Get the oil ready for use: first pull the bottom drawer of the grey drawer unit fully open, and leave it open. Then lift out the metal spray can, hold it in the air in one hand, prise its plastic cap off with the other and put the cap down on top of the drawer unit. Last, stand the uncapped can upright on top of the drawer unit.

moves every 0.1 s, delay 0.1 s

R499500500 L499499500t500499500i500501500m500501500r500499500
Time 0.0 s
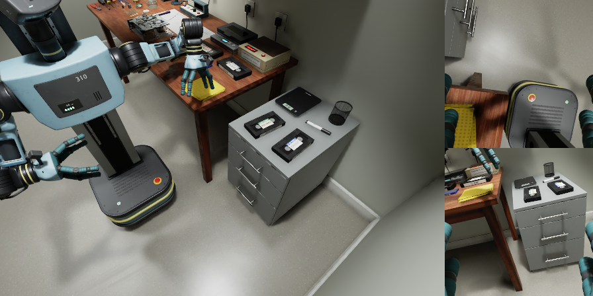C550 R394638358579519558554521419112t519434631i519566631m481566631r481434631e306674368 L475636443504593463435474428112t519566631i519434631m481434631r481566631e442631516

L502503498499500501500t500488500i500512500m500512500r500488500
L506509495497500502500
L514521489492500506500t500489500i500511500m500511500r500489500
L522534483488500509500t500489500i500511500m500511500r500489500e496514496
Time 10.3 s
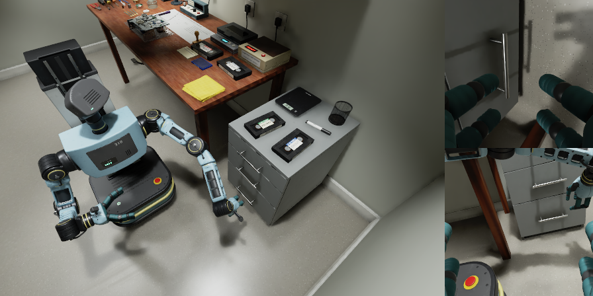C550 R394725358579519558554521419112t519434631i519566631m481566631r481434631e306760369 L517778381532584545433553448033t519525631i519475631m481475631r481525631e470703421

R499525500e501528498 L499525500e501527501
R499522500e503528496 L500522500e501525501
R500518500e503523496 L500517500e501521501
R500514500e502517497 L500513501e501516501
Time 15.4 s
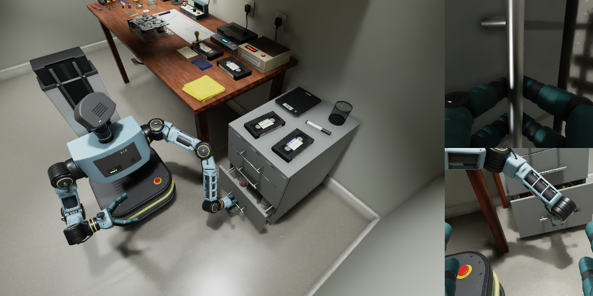C550 R394737359579519558554521419112t519434631i519566631m481566631r481434631e306775367 L516815403563565542448576460000t519501627i519494630m481494630r481501627e475727435

L447495461496500504500i500544455
L454495466497500504500m500544455
L464495473
L473495480498500502500
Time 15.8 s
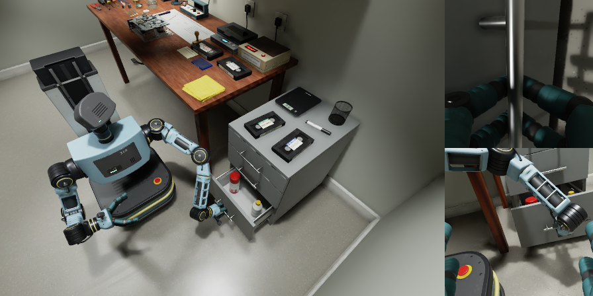C550 R394737358579519558554521419112t519434631i519566631m481566631r481434631e306775367 L499815390560570540445572458000t519501627i519493631m481493631r481501627e471728427

L483495487
hold
hold
hold
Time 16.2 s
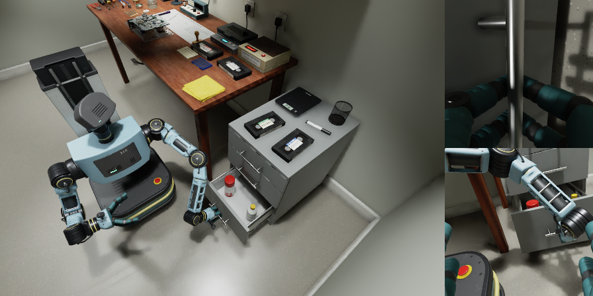C550 R394737358579519558554521419112t519434631i519566631m481566631r481434631e306775367 L492815385558571539443570457000t519501627i519493631m481493631r481501627e468729424

hold
L492495495499501501500
L486495490
L476495482498500502500
L467495475497500502500
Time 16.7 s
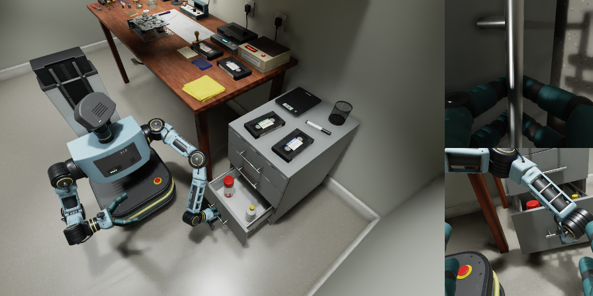C550 R394737358579519558554521419112t519434631i519566631m481566631r481434631e306775367 L490815383558572538442569457000t519501627i519493631m481493631r481501627e468729423

L457495468497500503500
L449495462496501504500
L444495458496500505500
L442495457496500505500
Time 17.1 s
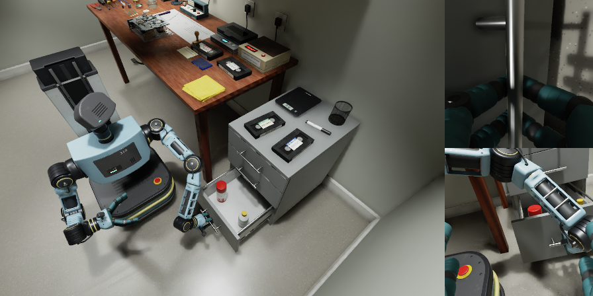C550 R394737358579519558554521419112t519434631i519566631m481566631r481434631e306775367 L477815373555575536440566454000t519501627i519493631m481493631r481501627e463731417

L441495457496500505500i500543456m500545454
L441495457495501505500
L442495458495501505500
L445495460496501504500i500544455
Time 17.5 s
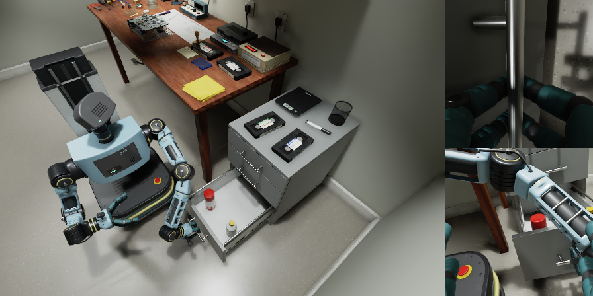C550 R394737358579519558554521419112t519434631i519566631m481566631r481434631e306775367 L459815359551579533437561452000t519501627i519493631m481493631r481501627e451734407

L452495465496500503500
L460495471497500503500
L470495478
L477495484
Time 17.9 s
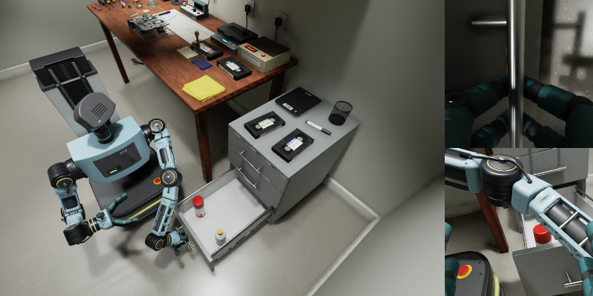C550 R394737358579519558554521419112t519434631i519566631m481566631r481434631e306775367 L445815348548582531435557450000t519501627i519493631m481493631r481501627e436736399

L484495489
L489495492
hold
hold
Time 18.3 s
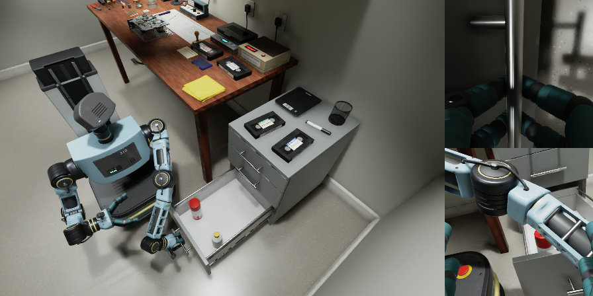C550 R394737358579519558554521419112t519434631i519566631m481566631r481434631e306775367 L441815346547582531435556449000t519501627i519493631m481493631r481501627e427737397

Li500545454
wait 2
Lt500485491i500529481m500529481r500478484
Lt500501500i500501500m500501500r500501500
L494495497t500502500i500498500m500498500r500502500
Lt500504500i500497499m500497499r500504500
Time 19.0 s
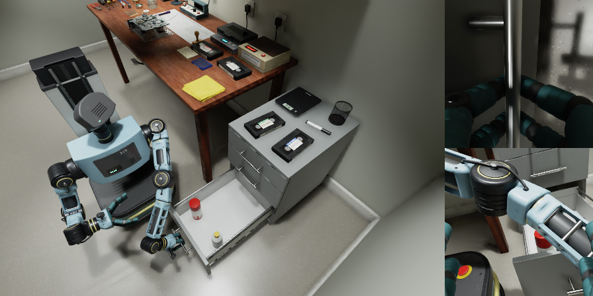C550 R394737358579519558554521419112t519434631i519566631m481566631r481434631e306775367 L441815345547583531435556449000t519501628i519491632m481491632r481501627e427737396

Lt500512501i500492498m500491498r500511501
L497497499t500521502i500489497m500488497r500520503
Lt500518503i500490497m500488497
Lt500510502i500492497m500491497
